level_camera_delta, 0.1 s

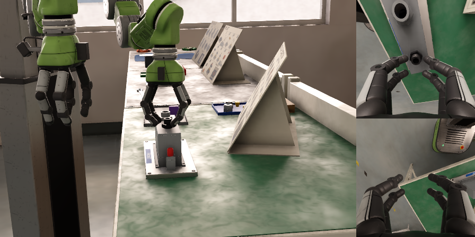R -217 205 874, 0 100 1, 27 -1 96, 52, tips 18 -34 147, 18 34 146, -18 34 147, -18 -33 146. L -38 288 1132, -2 100 -6, 98 0 -20, 31, tips 18 24 146, 18 -23 146, -18 -24 146, -18 23 146. Base. Camera 412, -1 24 97, 100 3 0

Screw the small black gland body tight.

R500500500500500500499i500500501m500500500r500500500 L508500500499445499501i500500500m500501500r500500500 B500500500
